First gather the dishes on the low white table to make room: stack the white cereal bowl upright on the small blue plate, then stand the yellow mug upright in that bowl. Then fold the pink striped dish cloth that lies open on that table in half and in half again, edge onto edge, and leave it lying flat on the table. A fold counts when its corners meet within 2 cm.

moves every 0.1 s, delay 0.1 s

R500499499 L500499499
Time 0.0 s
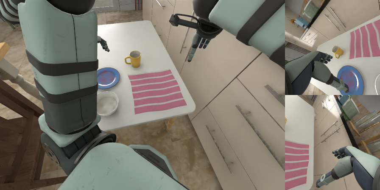C558 R550563338500600501554499584081t513490603i518589604m503590605r489590602e552512250 L453580354499600500446500416080t513510603i518411604m503410605r489410602e477506293

L501512494495496502500t500497501i500503501m500504500r500504500
L502532486486490506500t500493501i500507501m500507500r500507500
L504546481481487508500t500490501i500510501m500510500r500510500
R501500499 L504550479480486508500t500489500i500510500m500511500r500510500
L502551478481486508500t500490500i500510500m500511500r500511500e528530523
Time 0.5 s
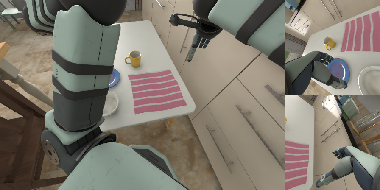C558 R550563338500600500554500584081t513490603i518589604m503590605r489590602e551512250 L454598346492596475463473411066t513500605i518422606m503421605r490421602e487514300

L502552478481486508500t500490500i500510500m500511500r500511500
L502539483486490506500t500494500i500510500m500507500r500510500
L501516492494496503500t500495500i500504500m500505500r500505500
Lt500496500i500503500m500504500r500503500
L500498499t500496500
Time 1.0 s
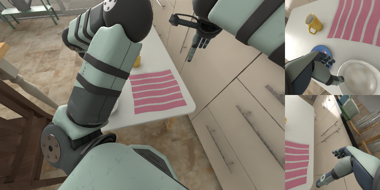C558 R550563338500600500554500584081t513490603i518589604m503590605r489590602e551512250 L455614339489588454479453414045t513490605i518433606m503432605r490433602e495524307

Lt500496500i500504500
Lt501487498i500509499m500504499
Lt500499500i500501500m500501500
Li500497500m500499500
L500498499
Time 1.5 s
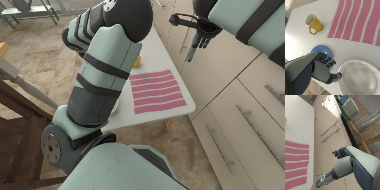C558 R550563338500600501554500584081t513490603i518589604m503590605r489590602e552512250 L455614339489588454479453414035t513484604i518437605m504436605r490434602e495524307

Lt500503500
hold
Lt500501500
L500502499t500499500i500501500m500502500r500502500
L499512497t500496500i500502500m500501500
L498523495t501489498i500506499m500503499r500503500
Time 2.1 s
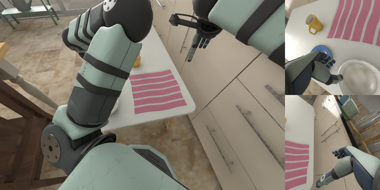C558 R550563338500600501554500584081t513490603i518589604m503590605r489590602e551512250 L455615339489588455478453414038t513486604i518435605m503435605r490435602e495524307

L497527494t500498500i500502500m500503500
L496527494t500494499i500504499r500504500
L497526494t501485496i500510498m500505499r500503500
L497524494t499501500i500501500m500502500
L498514496t500497500i500502500m500502500
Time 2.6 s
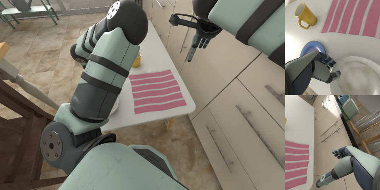C558 R550563338500600501554500584081t513490603i518589604m503590605r489590602e552512250 L453630337489588454478453414017t514472602i518445604m504440604r490439602e493531315

Lt499509502i500495501m500499501
Li500497501
Lt500502501i500500501m500501500r500502500
Lt500497500i500504500m500505500r500505500
Lt500496500i500505500r500505500
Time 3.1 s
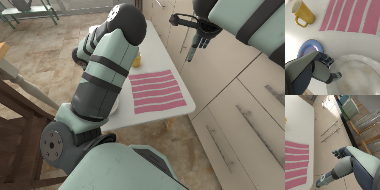C558 R550563338500600501554500584081t513490603i518589604m503590605r489590602e552512250 L453632336489588454478453414025t513479604i518441605m504441605r490441602e492533317

Lt500496500i500505500m500505500r500505500
Li500505500m500505500r500505500
Lt500497500i500505500m500505500r500505500
Lt500497500i500505500m500505500r500505500
Lt500497500m500505500r500505500
